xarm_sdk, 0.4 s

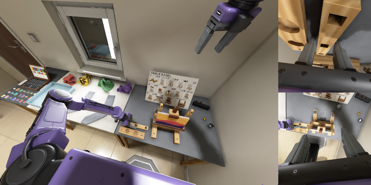R 524 -153 629, 17 6 -98, 33 -94 0, 70. L 399 121 21, 0 -64 -77, 100 0 0, 40. Base. Camera 125 18 788, 63 15 -77, 23 -97 0
right.set_servo_cartesian([523.7, -153.1, 629.4, 180.0, -10.1, 19.6])
right.set_gripper_position(631)
left.set_servo_cartesian([399.1, 121.3, 20.8, 179.9, 39.7, 89.9])
left.set_gripper_position(361)
base.move(0.0, 0.0, 0.0)

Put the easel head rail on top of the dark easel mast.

right.set_servo_cartesian([523.7, -153.1, 629.3, 180.0, -10.1, 19.6])
left.set_servo_cartesian([398.8, 121.5, 20.8, 179.8, 39.6, 90.0])
left.set_gripper_position(0)
